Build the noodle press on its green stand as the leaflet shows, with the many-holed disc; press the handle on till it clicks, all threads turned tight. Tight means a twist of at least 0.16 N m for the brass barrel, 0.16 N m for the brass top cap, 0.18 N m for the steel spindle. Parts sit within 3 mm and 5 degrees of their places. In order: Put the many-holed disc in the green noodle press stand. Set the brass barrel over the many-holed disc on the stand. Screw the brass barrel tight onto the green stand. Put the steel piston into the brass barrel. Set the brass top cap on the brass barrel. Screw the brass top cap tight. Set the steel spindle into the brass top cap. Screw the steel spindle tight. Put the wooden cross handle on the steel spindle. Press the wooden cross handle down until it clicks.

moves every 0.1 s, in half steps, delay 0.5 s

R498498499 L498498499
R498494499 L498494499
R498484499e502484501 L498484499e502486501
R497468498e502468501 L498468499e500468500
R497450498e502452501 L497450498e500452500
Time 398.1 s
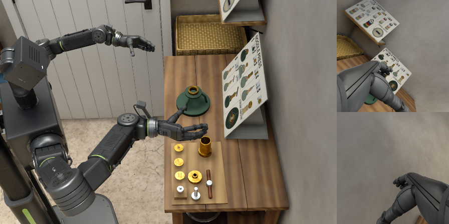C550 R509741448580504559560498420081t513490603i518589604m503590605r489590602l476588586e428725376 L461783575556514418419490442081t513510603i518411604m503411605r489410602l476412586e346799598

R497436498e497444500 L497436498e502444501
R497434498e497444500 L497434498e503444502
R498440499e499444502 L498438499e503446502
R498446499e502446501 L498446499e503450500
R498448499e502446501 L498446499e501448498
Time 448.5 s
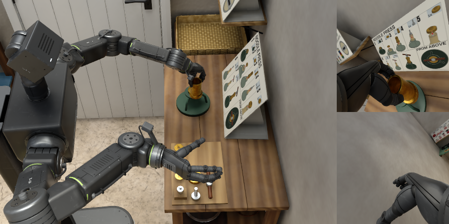C550 R516712393594504535535498406081t513490603i518589604m503590605r489590602l476588586e419696346 L516815563500600500427500431040t512489604i520437606m504437605r492464547l482465542e427767575

L497508500503488500500e513498492
hold
L497498498500498500500
hold
hold
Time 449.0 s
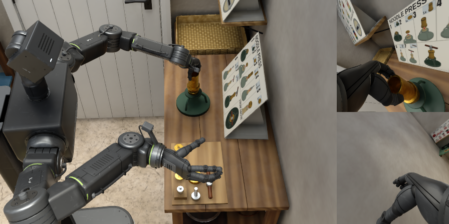C550 R516712393594504535535498406081t513490603i518589604m503590605r489590602l476588586e418696346 L514820574500600500450500414040t512489604i520437606m504437605r492464547l482465542e429765575

hold
hold
hold
hold
L497494498
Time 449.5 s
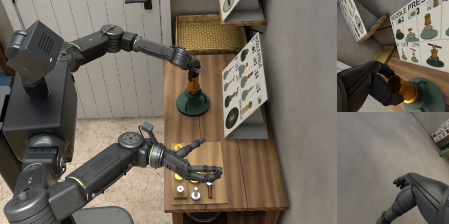C550 R516712393594504535535498406081t513490603i518589604m503590605r489590602l476588586e419696346 L514820574500600500452500412040t512489604i520437606m504437605r492464547l482465542e430765574

hold
hold
L497496498
L497500498
L498504499e506494499
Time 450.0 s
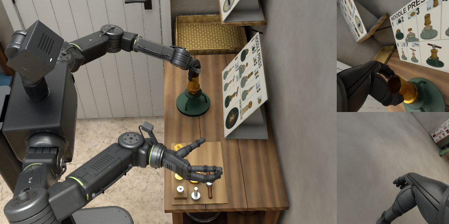C550 R516712393594504535535498406081t513490603i518589604m503590605r489590602l476588586e419696346 L514820574500600500452500412040t512489604i520437606m504437605r492464547l482465542e430765574

L498508499e506494499
L499508502e508494499
L497508500e504500498
L497508500e504500498
L497506498
L498506499
L497506498
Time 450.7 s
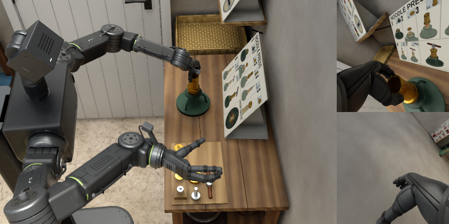C550 R516712393594504535535498406081t513490603i518589604m503590605r489590602l476588586e419696346 L514822574500600500452500412040t512489604i520437606m504437605r492464547l482465542e430764574

L497506498
hold
hold
hold
hold
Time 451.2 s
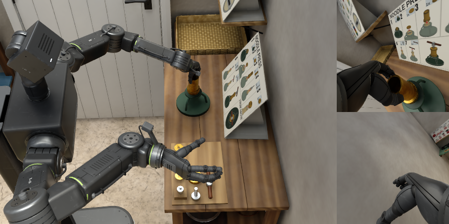C550 R516712393594504535535498406081t513490603i518589604m503590605r489590602l476588586e418696346 L514824574500600500452500412040t512489604i520437606m504437605r492464547l482465542e430764574

L500498497500544500500t501479496i498512497m501511496
L500498497500586500500t501480497i499511498m501510497
L498498496498620499500t501481497
L498496496498628499500t502482497i499510498m501509497
L496498495498626499500
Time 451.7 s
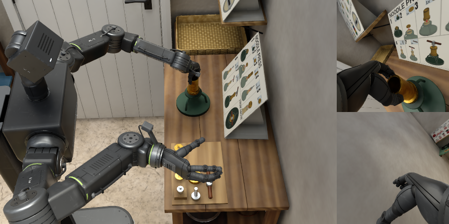C550 R516712393594504535535498406081t513490603i518589604m503590605r489590602l476588586e419696346 L514825574500600500451500413040t512489604i520437606m504437605r492464547l482465542e430765574

L496498495498622499500t503484498
L498498496498616499500i499510498
L498496496498614499500
L498496496500616497500
L498496496498622499500m500509498
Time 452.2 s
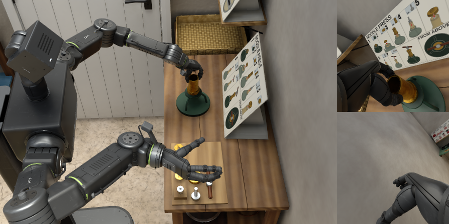C550 R516711393594504535535498406081t513490603i518589604m503590605r489590602l476588586e419696346 L514825574499600500402499478040t511489604i520436605m505436605r492464547l482465542e421760580

L496498495497610498500t501491499i499505499m500505499e579522448
L496498495497574498500t499499500i500501500m500501500
L496498495500536497500t499501500i500499500m500499500
Lt500501500i500498500m500498500
L496498499503482500500t500501500i500497500m500497500
